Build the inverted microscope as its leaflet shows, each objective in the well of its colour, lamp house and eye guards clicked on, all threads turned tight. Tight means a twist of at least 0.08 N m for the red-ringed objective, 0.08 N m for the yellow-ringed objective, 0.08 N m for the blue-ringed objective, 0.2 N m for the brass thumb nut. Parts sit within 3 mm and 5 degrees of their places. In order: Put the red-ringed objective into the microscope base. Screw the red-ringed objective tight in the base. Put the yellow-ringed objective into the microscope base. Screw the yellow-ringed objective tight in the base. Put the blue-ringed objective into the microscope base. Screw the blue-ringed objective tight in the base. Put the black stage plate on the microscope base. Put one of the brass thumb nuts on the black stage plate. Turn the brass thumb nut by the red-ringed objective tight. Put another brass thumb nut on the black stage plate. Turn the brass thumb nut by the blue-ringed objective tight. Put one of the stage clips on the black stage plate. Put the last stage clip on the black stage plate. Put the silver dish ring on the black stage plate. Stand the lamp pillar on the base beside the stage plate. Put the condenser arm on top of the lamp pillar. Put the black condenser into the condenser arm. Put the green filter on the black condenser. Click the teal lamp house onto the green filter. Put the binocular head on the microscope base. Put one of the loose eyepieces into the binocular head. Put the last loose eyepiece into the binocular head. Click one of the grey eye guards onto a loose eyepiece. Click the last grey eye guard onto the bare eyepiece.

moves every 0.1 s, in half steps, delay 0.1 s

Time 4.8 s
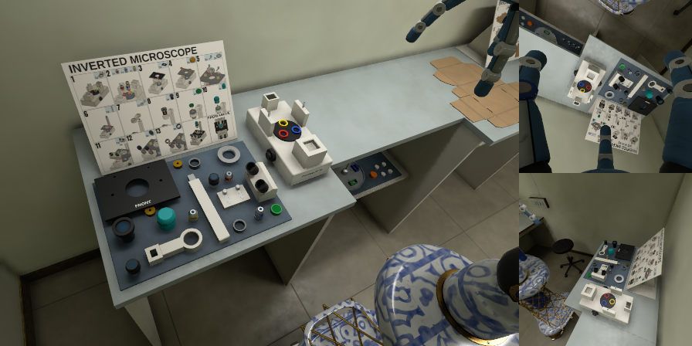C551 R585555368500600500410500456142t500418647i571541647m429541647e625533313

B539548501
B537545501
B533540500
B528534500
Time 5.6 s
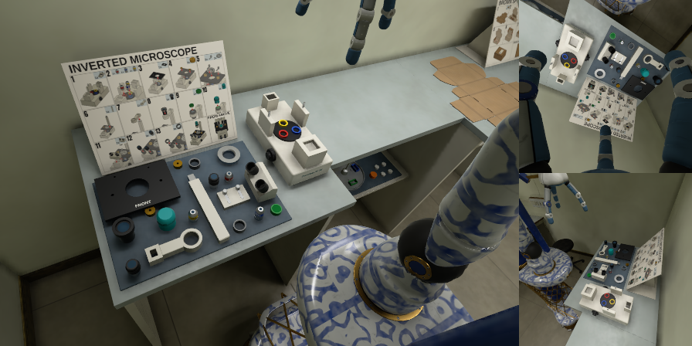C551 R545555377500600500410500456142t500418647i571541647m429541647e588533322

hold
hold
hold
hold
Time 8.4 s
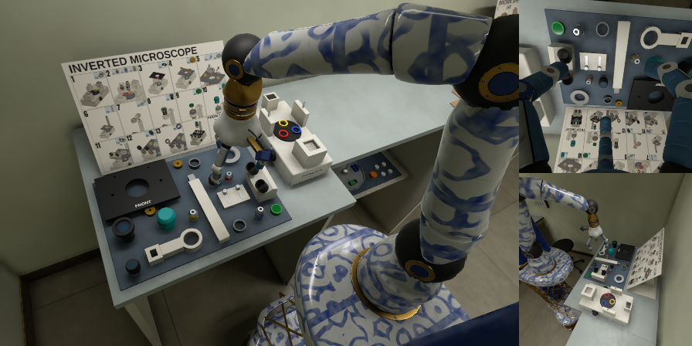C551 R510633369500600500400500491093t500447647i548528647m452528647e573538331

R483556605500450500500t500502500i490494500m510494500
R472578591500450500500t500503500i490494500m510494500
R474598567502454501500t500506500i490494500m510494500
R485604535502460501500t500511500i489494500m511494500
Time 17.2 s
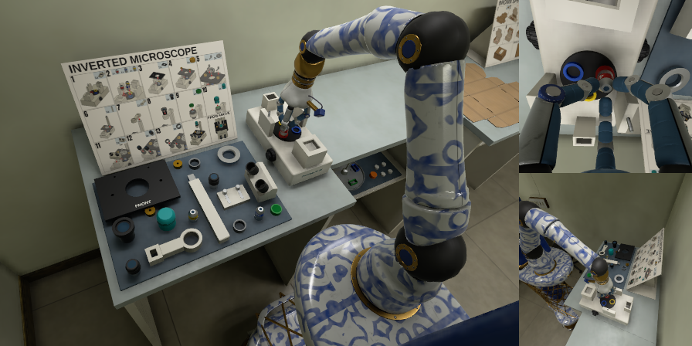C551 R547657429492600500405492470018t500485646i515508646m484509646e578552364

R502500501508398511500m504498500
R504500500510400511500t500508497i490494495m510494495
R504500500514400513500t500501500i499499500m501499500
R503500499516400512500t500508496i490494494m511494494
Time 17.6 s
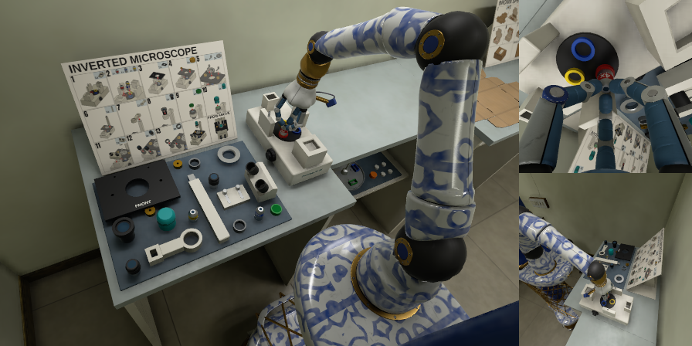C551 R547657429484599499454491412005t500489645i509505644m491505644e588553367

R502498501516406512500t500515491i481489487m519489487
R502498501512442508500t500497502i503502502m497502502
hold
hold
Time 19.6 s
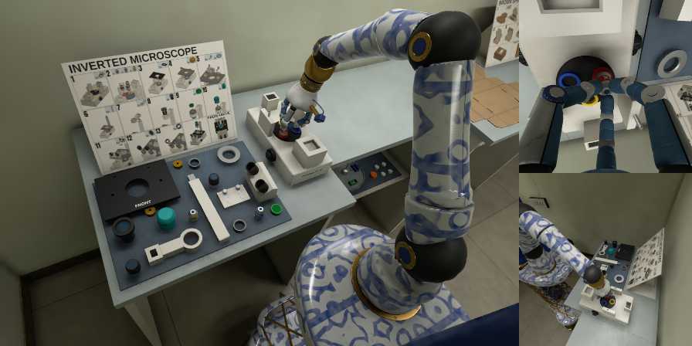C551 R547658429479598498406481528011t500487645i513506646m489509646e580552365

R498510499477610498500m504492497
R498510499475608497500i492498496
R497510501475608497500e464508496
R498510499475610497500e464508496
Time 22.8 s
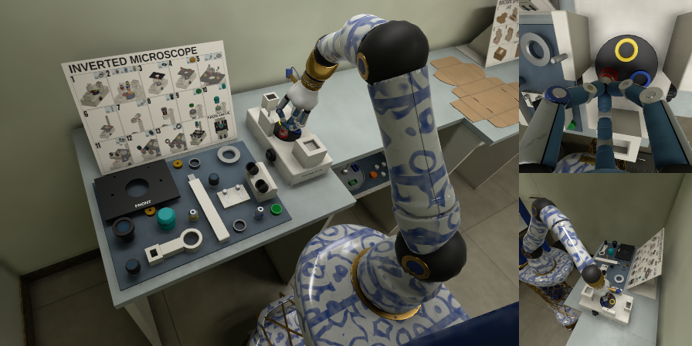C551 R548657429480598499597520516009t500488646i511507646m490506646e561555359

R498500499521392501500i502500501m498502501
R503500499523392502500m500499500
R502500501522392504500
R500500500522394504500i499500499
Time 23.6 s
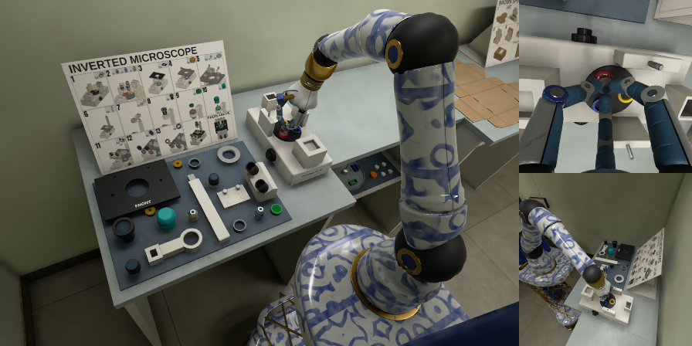C551 R547657429480598498472496596012t500486646i512507646m488507647e573553363

R500500500523392502500
R500500500521394501500
R500500500521394501500
R500500500523392502500e519498507
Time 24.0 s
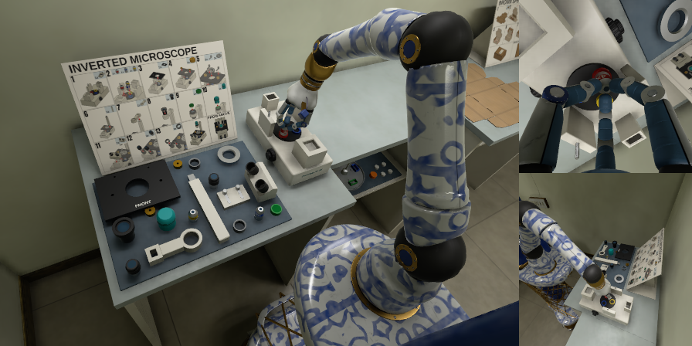C551 R547657429480598498411483542012t500486646i512507646m488507647e578552364

R501500498523392502500
R500500500521392501500
R500500500521392501500
R500500500522392504500
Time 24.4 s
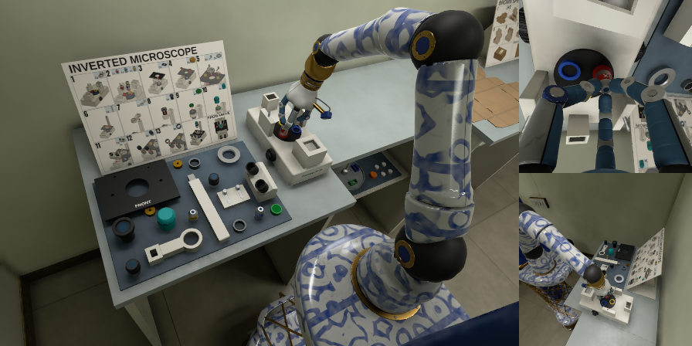C551 R547657429480598498411481460012t500486646i512507646m488507647e584552366

R500500500522394504500
R500500500523394502500
R500500500523392502500
R501500498521400501500
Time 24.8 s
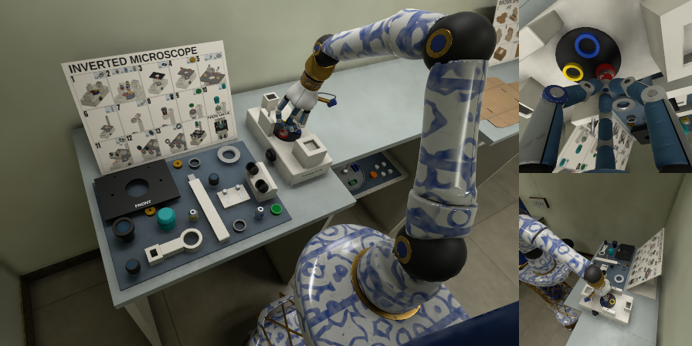C551 R547657429479598498471492405012t500486646i512507646m488507647e590553368

R500508500513440502500
R496516498502488501500
R498512499492542498500e479500499
R498510499481588498500i500500501
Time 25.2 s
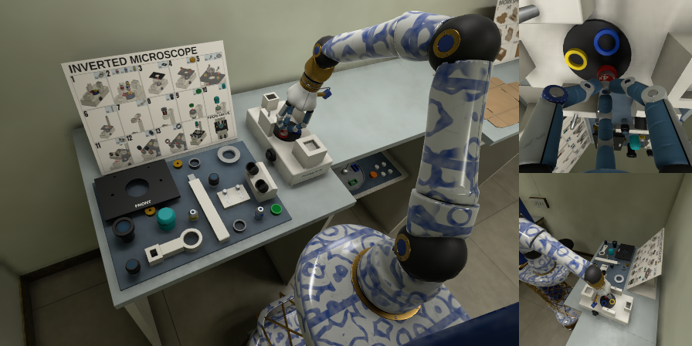C551 R547658429479598499483495402013t500486646i512507646m487508647e590553369

R498510499477606498500
R498510499477610498500m501499499
R498510499475612497500t500500501
R498510499474612499500m501498499
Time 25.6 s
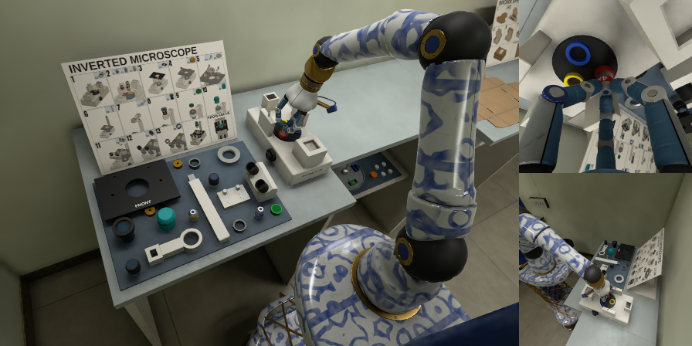C551 R547658429480598499424484438013t500486646i513508646m487509647e586553367

R498510499476610499500
R496510498477610498500m502497499
R496510500475610497500t500498502i498498500m502496499
R496508500475610497500
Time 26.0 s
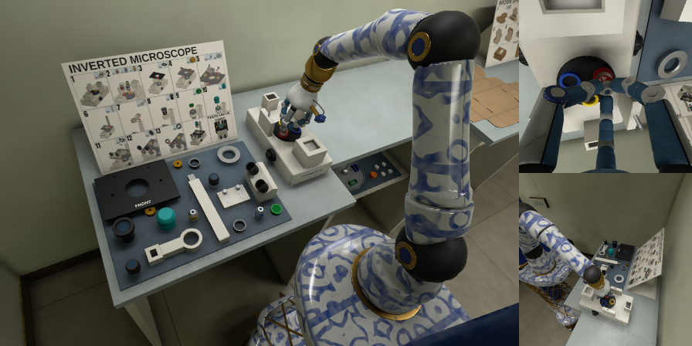C551 R547658429480598499406481528013t500487646i514508647m488509646e579552365

R496510500477612498500t500498502
R496510500477612498500i497499499m501496499e466506492
R497510501476610499500i496499499m501496500e465508494
R497510501476610499500i496499498
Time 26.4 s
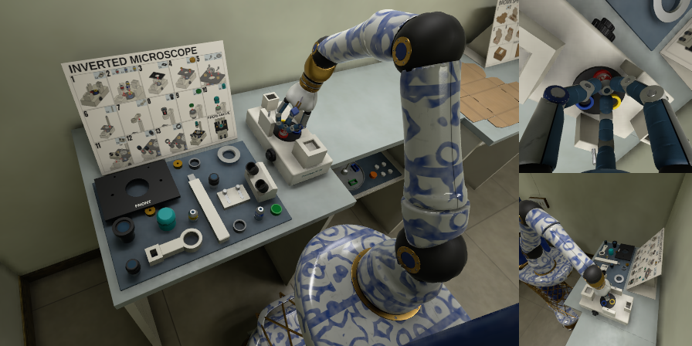C551 R547658429480598498458493590014t500485648i514507648m488508646e572553363

R498510499477608498500m501496500
R496510498486568498500i495500498
R496510498494524499500t500501499
Ri494501498m500496501
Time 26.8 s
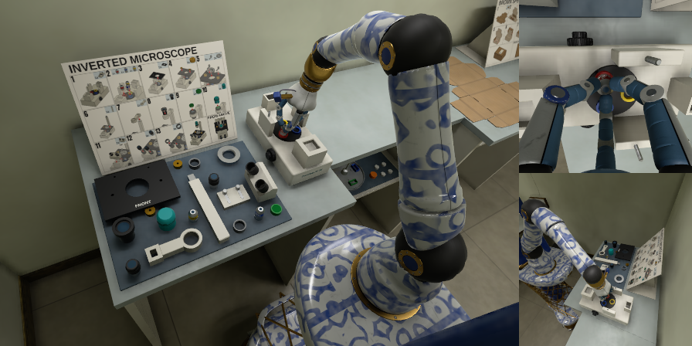C551 R547658429480598499506503600014t500484648i514506647m489507646e569554362

Rt500502499
R499500502500500500500t500503499
Rt500503498i493501497
Rm500497500
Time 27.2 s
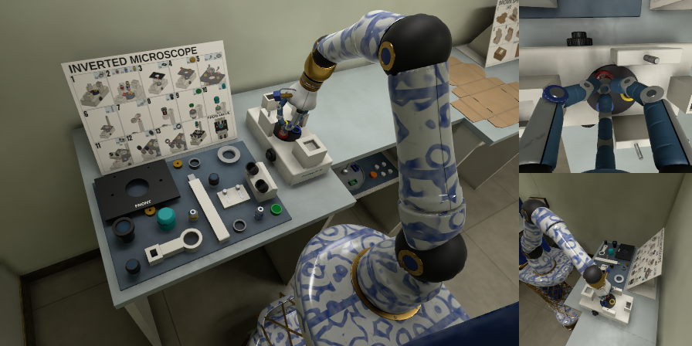C551 R547658430480598498506503600012t500484648i511508647m488506647e569554362

Rt500504498
R498504499t500504498m499498500
R498504499497512501500i497499499
R498506499491542500500i498499499
R499510497485570499500t500504498i498498499
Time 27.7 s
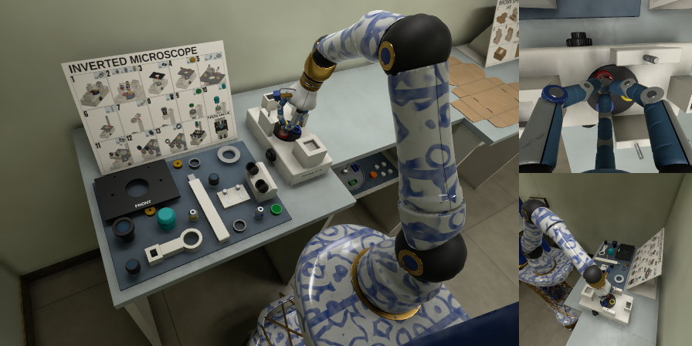C551 R547658430480598499509503600012t500485647i510508646m488506647e569554362

R497512496483582498500i498498499
R496514498481586498500i498498499m499498500
R496514498479596499500
R495514497477606498500t500505498i498499500m499499500
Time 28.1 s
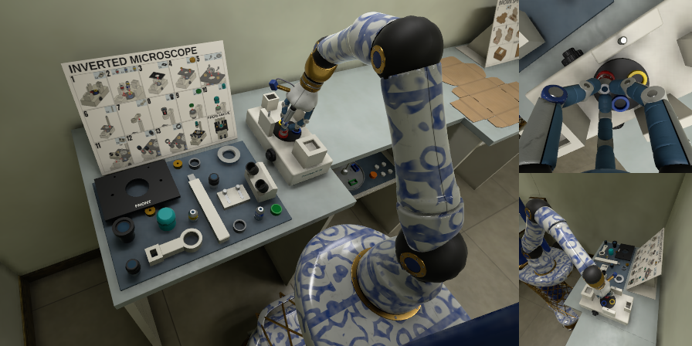C551 R547658430480598499562514578012t500485647i511507645m488506646e565554361

R496512498475610497500
R496512500475610497500t500506498m499499501
R496512500477610498500i498498500e465518494
R496510498477612498500i498498501m500500501e463518493
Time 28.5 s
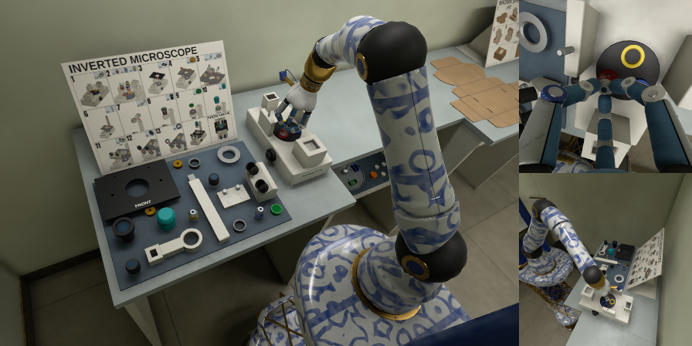C551 R547659429480598498598520506013t500485647i512508646m487506646e559557360

R496512500477612498500t500507498
R497512501477610498500
R497512501477610498500m502500500
R496512500479598499500i499497501m502500499
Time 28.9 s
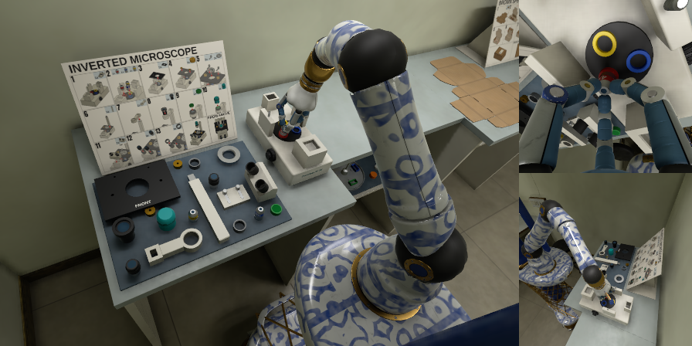C551 R547658429480598499562512422013t500485647i511508646m486507648e552560358

R496512498487556500500m503499499
R496512498494518499500t500506498i500496500m503499498
Rm504498498
Ri501496500
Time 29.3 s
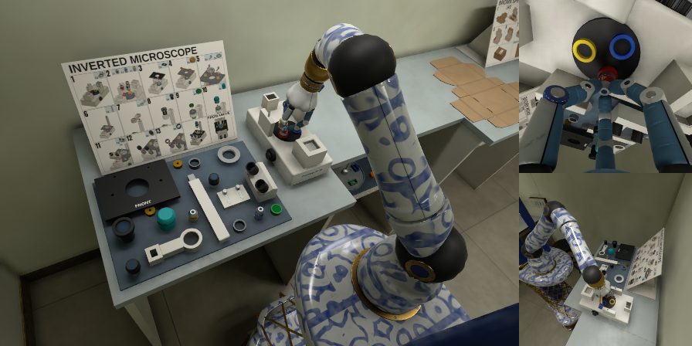C551 R547658429480598498532505405013t500486647i511508647m486508648e550561358

R498510499i501495500m504498498
R500502500
R500498500502488501500m505498498
R500498500511446501500i501495500
R500500500519410502500t500506497
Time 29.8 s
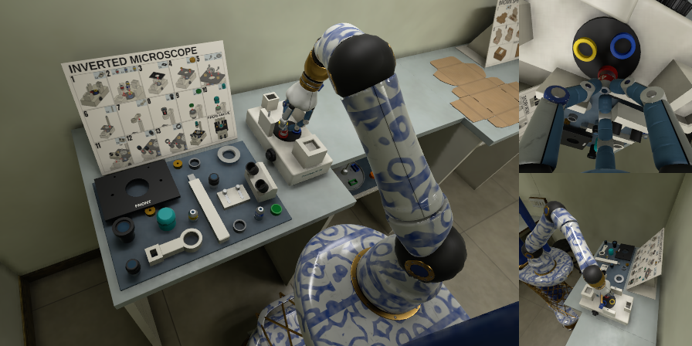C551 R547658429480598498541506409012t500486647i512508647m488507647e552560358

R500500500522396504500e522486504
R500500500522392504500i500495499
R500500500523392502500
R500500500523392502500i499496499m502499499
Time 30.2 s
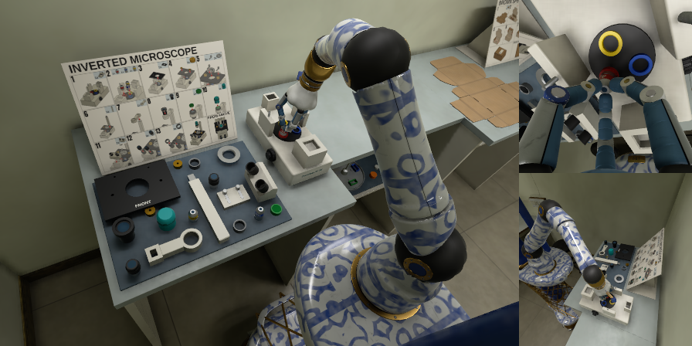C551 R547658429480598498593518468011t500487647i513506647m489507646e557557359

R500502500522392504500
R500502500521392503500t500504498i498499499m502500499
R500502500521392501500t500503498i497499499m502500499
R500502500523392502500t500502498i497500498
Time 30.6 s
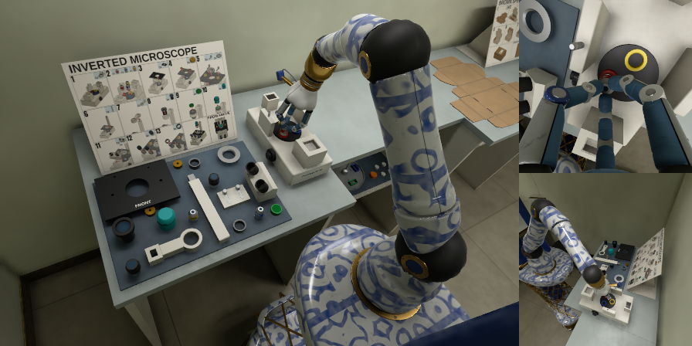C551 R547658429480598498585518550010t500489646i514504647m489507646e563555360

R500502500522392504500t500501499i496500498e522494506
R501502503522394504500i496500498m502499499
R499502502523394502500t500499500i496500498m502500499
R500502500523392502500t500499501
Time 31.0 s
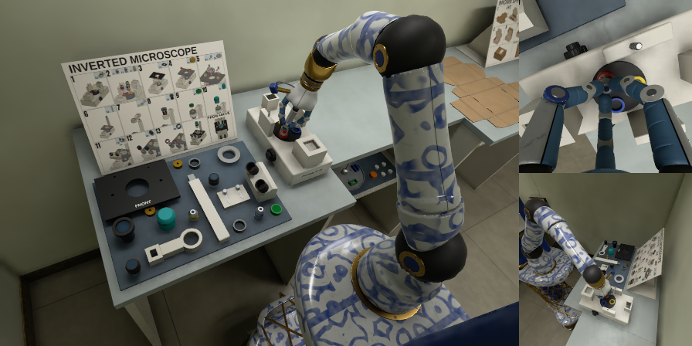C551 R547658429480598498520506598010t500489645i513506647m488506646e569553362

R500502500521392503500t500498502i497500499
R500502500521392503500
R500502500523392502500t500498502m503501500
R500500500523392502500
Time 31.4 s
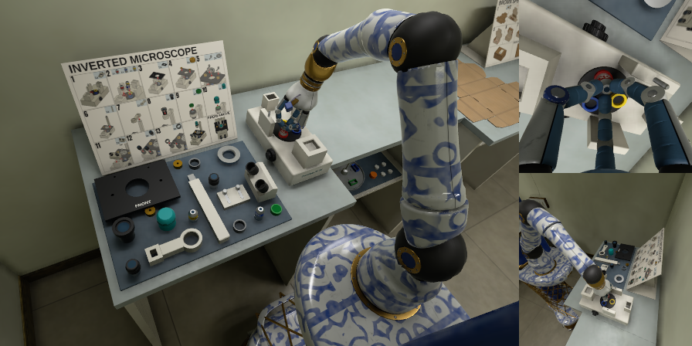C551 R547658429480598498441489580011t500488646i512508646m487507646e575552363

R500502500521392501500
R497502501521392501500t500499500
R500502500521394503500
R500502500522394504500i499498500e521502508
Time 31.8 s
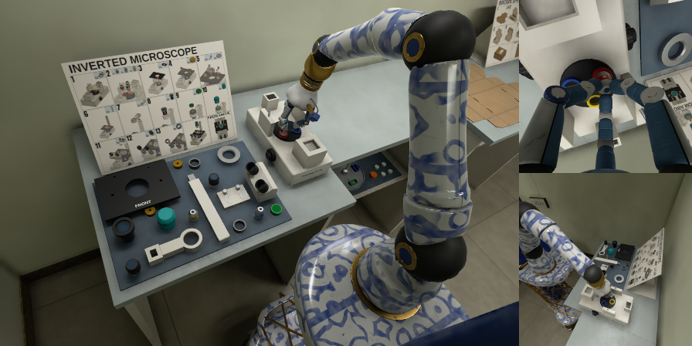C551 R547658429480598498402481507012t500486647i511508646m488507647e581552365

R500502500523392502500i500498500
R498502499523392502500i500497500
R500502500521392501500
R502502501521392501500i501498500
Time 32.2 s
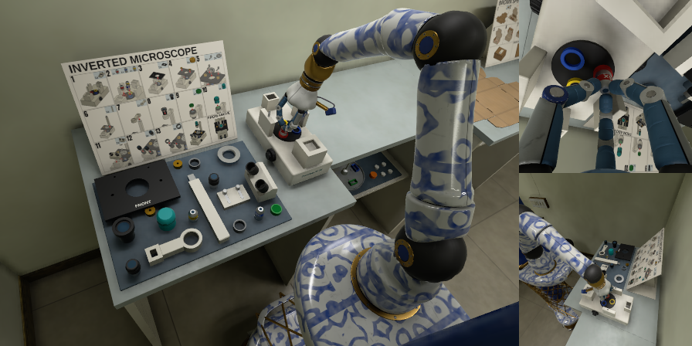C551 R547658429480598498430484430012t500485647i511507646m489508647e586553367

R500502500522392504500t500502499i501498500m501499499
R500504500519406502500
R497512501511448501500
R496518500500498500500
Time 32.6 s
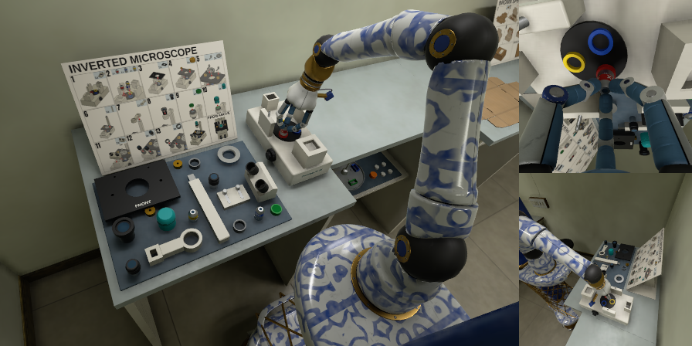C551 R547658429480598498495497400012t500486647i512507646m488507646e591554369

R496516498489554499500
R496514500480594499500
R497514501477608498500m501499500
R498514499475612497500i500499501m501498501e463502493
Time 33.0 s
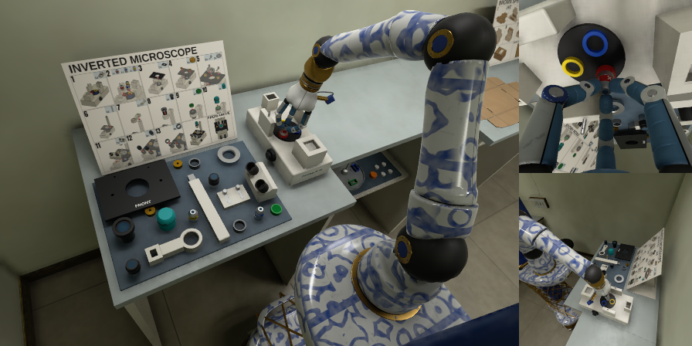C551 R547658429480598499452489413012t500486646i513506646m489508646e587553368

R496514498475612497500e463502493
R496514498477610498500e467502495
R496514498477610498500t500500501m500496500
R496514498475612497500i498499500
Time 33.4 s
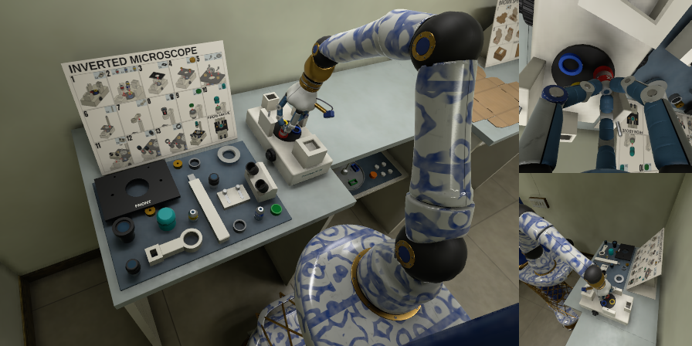C551 R547658429480598499404480479013t500487645i514507647m488509647e580552365

R496514498474612499500t500500502
R496514498476610499500i497499499
R496514500477610498500m500495499
R496516500475610497500t500499501
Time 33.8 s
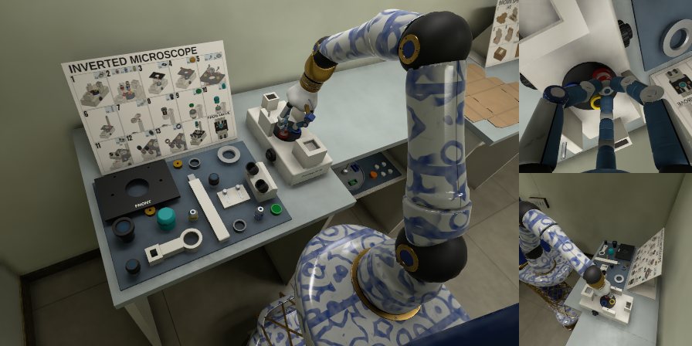C551 R547658429480598499421484560013t500487647i514507648m488509647e575553364

R496516500475612497500i496499498
R496516500477612498500m500494500
R496514498477610498500m499494500
R496514498476610499500t500501500i495500498e464512496
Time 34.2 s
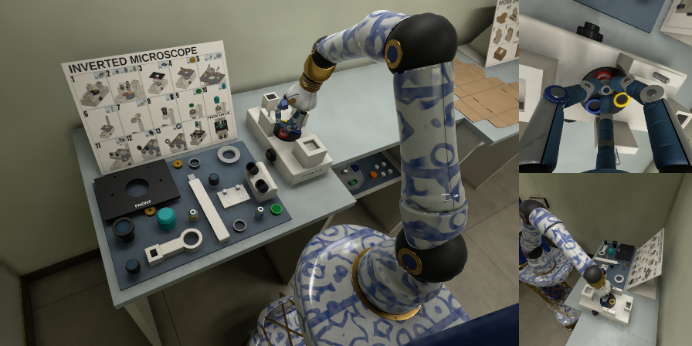C551 R547658429480598499492500600014t500485648i514506647m489508646e569554362

R496514498476612499500
R496514498475612497500t500502499i494501498
R496514498475610497500t500503499i494501498m499495501
R496514498477610498500t500504498
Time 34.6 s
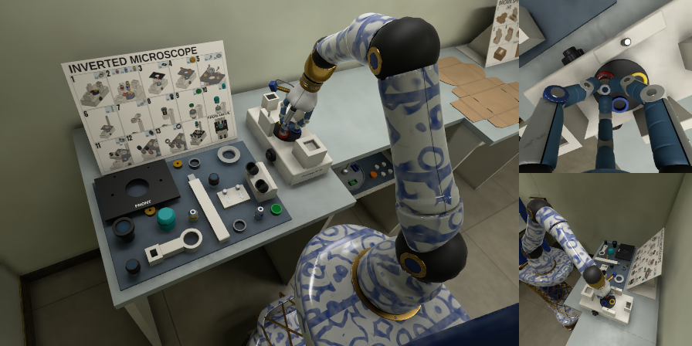C551 R547659429480598498568515572014t500484648i514505646m488506646e562556361

R496514498477612498500i494502498
R496514498477612498500t500505498m501498501
R496514498477610498500t500506497i495502499
R495512497477610498500i496502500m502499501
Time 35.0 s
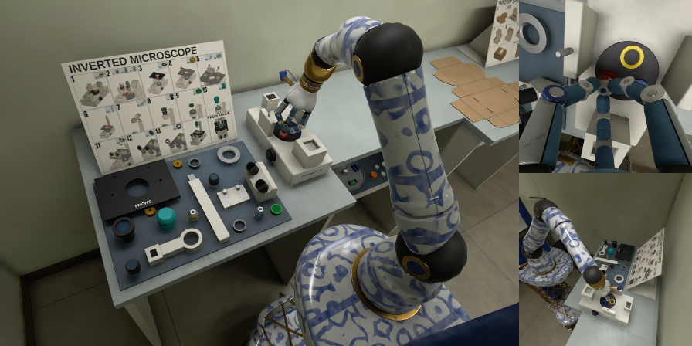C551 R547659430480598498598520495014t500483648i511506645m486504647e557558359

R495512497477610498500t500507497m503500501e464522496
R495514497477610498500t500507497i496502501m504500500
R496514498477612498500m504500499
R496514498479598499500t500507497i497501501m505500499
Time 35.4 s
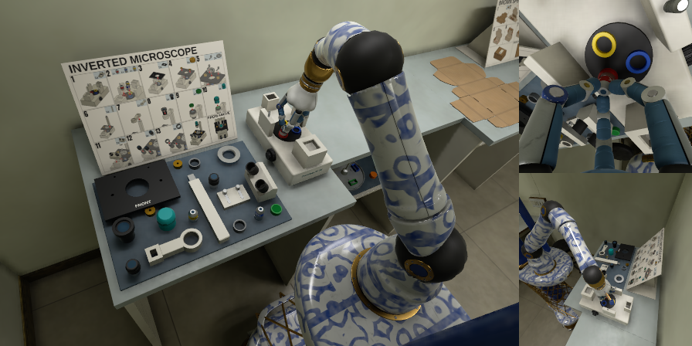C551 R547659429480598498562511422014t500484647i511507645m485505648e551561358

R496514500487556498500t500507497m506501498
R494514499496518500500
Ri499500501m507501497
Rm508501497
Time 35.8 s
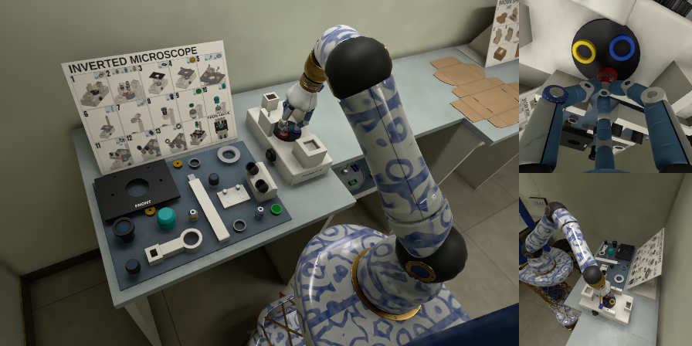C551 R547659429480598498532505405014t500485647i510509646m485506648e549562358

R496510498t500507497i500499502
R496502498m509501497
R499498497502488501500i500498502
R499498497512446503500i501498501m508499496
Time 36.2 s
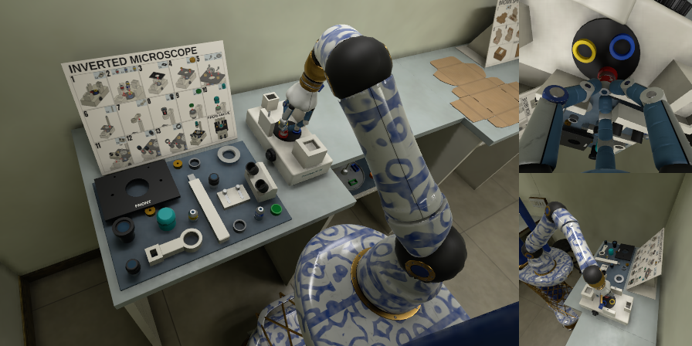C551 R547658429480598498536505407012t500486646i510508647m488509647e550562358

R498500499521406503500
R498502499523392502500i501498500e520488505
R498502499523390502500i501498500m504497498
R498502499523388502500m503497499
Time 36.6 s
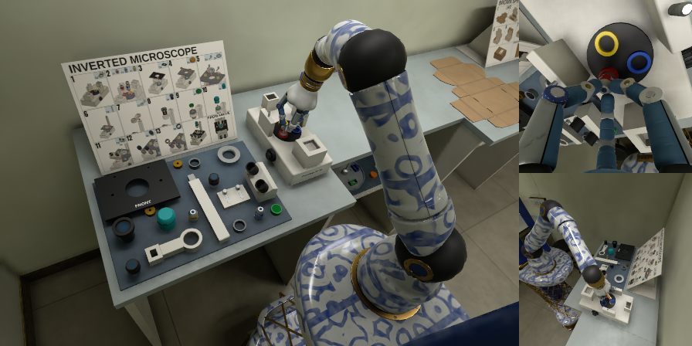C551 R547658429480598498590518460011t500487646i512508648m491509645e555558358

R500504500522388504500t500505498m502497499
R499504502522390504500i500497499m501497500
R497504501523390502500t500503499m501497500
R497504501523388502500t500502499i500497498m501498500
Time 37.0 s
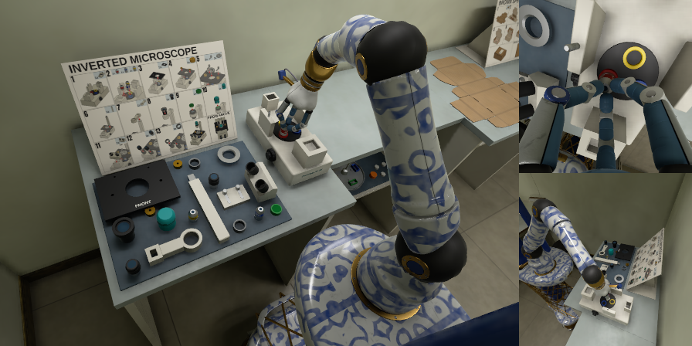C551 R547658429480598498588519544009t500490645i513507648m490507645e561555360

R497506501523388502500t500501500m501498500
R497506501523390502500t500499501i499498499m500498501
R497506501522390504500m500499501e521496508
R498506499522390504500t500497502
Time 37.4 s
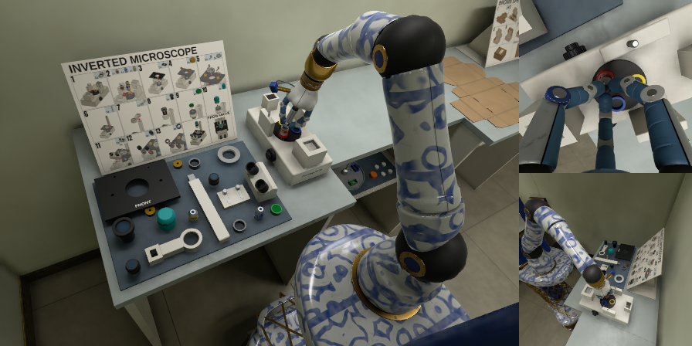C551 R547657429480598498523506597008t500491645i513506646m488506647e567554361

R498506499523388502500t500496502m501499500
R498506499523388502500t500495502i499500499
R497504501523390502500t500496501m501500499
R498504499523390502500m502501499
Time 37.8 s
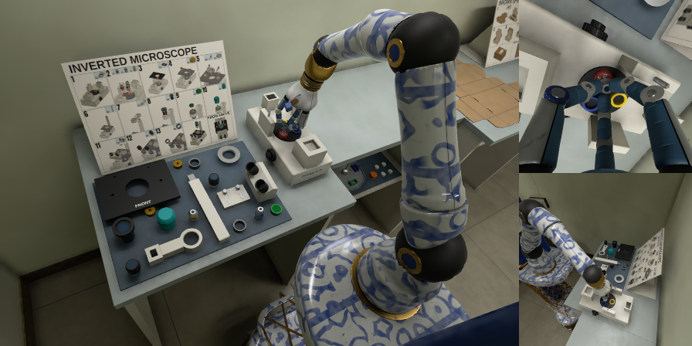C551 R547658429480598499441489580011t500486646i512507646m487505647e573552363

R498504499523388502500t500498501i499499500m502502499
R498502499521388503500
R498504499519404502500m503503500
R498512499513446502500
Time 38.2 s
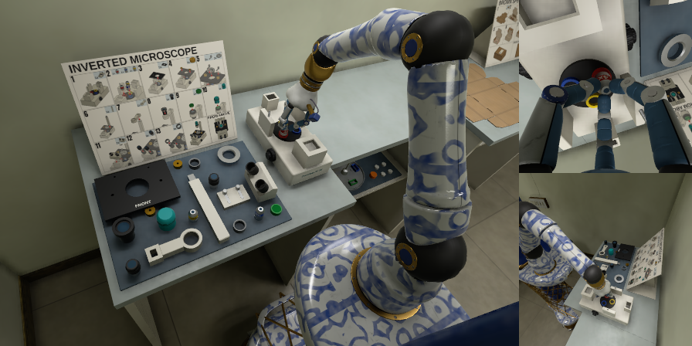C551 R547658429480598498404480518013t500485647i512507646m487506647e578552365

R496518498500498500500t500501500
R496518500487556498500i500499501e475508501
R496516500479596499500m503502499
R495516497475610497500
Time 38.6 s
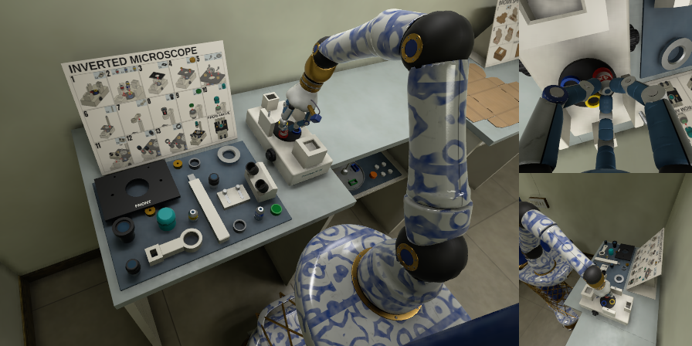C551 R547659429480598499411482541014t500485647i514507647m488508646e576553364

R495516497475614497500t500501500i497499500m502500500
R494514499475614497500
R496514500474614499500m501499501
R496516500477614498500t500502499i495500499m500499501
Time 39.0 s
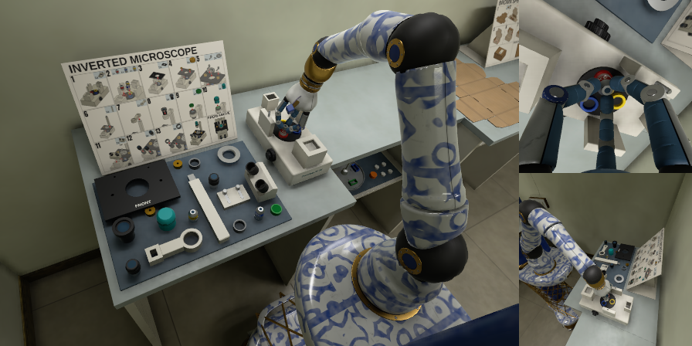C551 R547659429480598498473496596014t500484647i515505648m489508645e571553363

R495514497475614497500i494501499m500499501
R494514499474614499500t500503499m499499502
R496516500474614499500t500504499i493502498e462516495
R496516500475614497500i492503498m499498502
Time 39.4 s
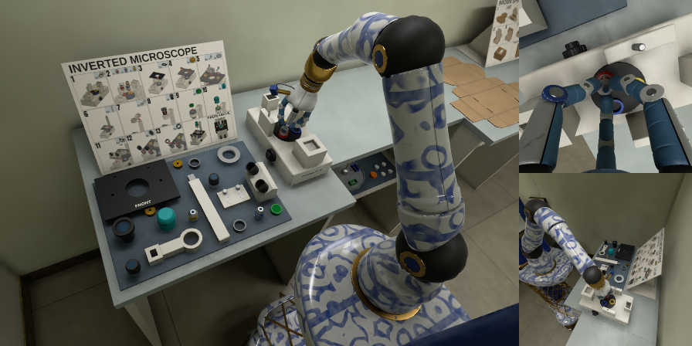C551 R547659429479598498555513583014t500484648i515505647m489508646e564555361

R494514499475614497500t500505498
R496514500475614497500i492504498m499499502
R496516500475614497500t500505497i492503498
R496516498477614498500
